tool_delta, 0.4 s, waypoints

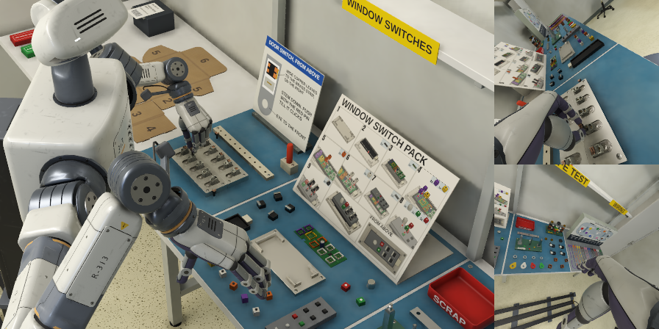R -36 847 783, 0 100 0, 100 0 -5, 96, tips 15 -12 123, 21 106 124, 4 106 125, -13 107 122, -28 104 102. L -152 1332 1732, 0 100 2, -62 -2 78, 1, tips 15 -34 124, 17 -57 125, 6 -44 71, -10 -40 63, -21 -39 57. Base. Camera 1392, 0 63 78, 100 0 0

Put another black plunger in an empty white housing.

R499500500 L501499513484488499499t501496499i500503499m500500501r500500501l500500500 B500500500
